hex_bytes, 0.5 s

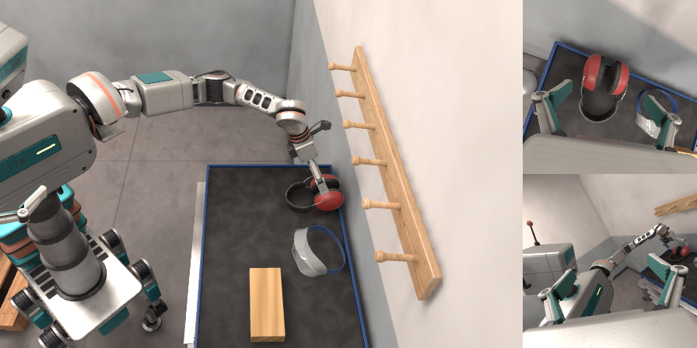R -435 572 513, 35 8 93, 89 30 -36, 144. L 222 1013 902, 41 91 -10, 17 -18 -97, 144. Camera 1133, 3 74 67, 100 -4 0

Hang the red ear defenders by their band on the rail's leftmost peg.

8008007FF80080080000081580386B9167D78CF000
